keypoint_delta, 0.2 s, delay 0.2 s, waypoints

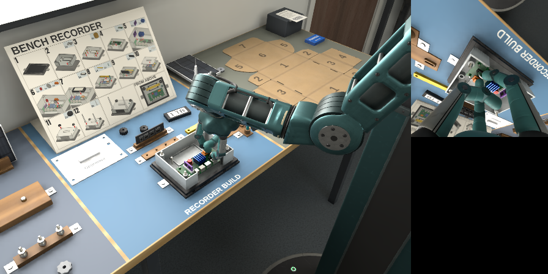R 24 636 695, -11 99 12, -68 1 -73, 19, tips 0 29 108, 13 7 152, -9 5 153. Base. Camera 1486, 0 65 76, 100 -1 0

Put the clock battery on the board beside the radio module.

R500499500497499496503499503t500500497i492495500m500500501 B500500500
